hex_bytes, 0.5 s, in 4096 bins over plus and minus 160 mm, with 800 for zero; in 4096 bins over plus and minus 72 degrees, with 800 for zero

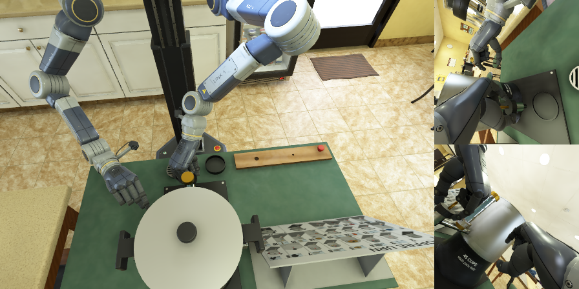R -219 621 240, 47 61 -64, 53 -77 -35, 27, tips 15 18 124, 15 76 125, 6 43 74, -10 40 66, -22 39 60. L -96 644 339, 29 91 -31, 74 0 67, 18, tips 15 -23 124, 15 -68 125, 6 -44 69, -10 -40 61, -21 -39 56. Base. Camera 807, -1 81 59, 100 2 0

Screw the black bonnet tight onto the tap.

808805802800800800B948008008008008008008008008008008008008008008007F682180BAAA7FBDBDF908017F27F58008008008027F97C98027FC7DA7FB7F87CF800800800
